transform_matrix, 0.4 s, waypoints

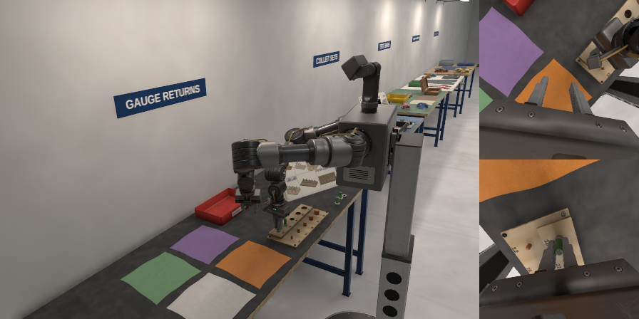R 428 81 62, 0 0 -100, 97 -24 0, 14. L 503 233 213, 12 -33 -94, -94 -35 0, 42. Base. Camera -165 1491 985, 46 -82 -34, -88 -47 -5
right matrix: 0.245 0.970 -0.004 0.428 0.970 -0.245 -0.001 0.081 -0.002 -0.003 -1.000 0.062; gripper: 0.014
left matrix: 0.327 -0.937 0.123 0.503 -0.879 -0.349 -0.326 0.233 0.348 -0.001 -0.937 0.213; gripper: 0.042
base: 0.000 0.000 0.000

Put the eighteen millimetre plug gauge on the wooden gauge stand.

right matrix: 0.245 0.970 -0.004 0.428 0.970 -0.245 -0.002 0.080 -0.002 -0.003 -1.000 0.057; gripper: 0.008
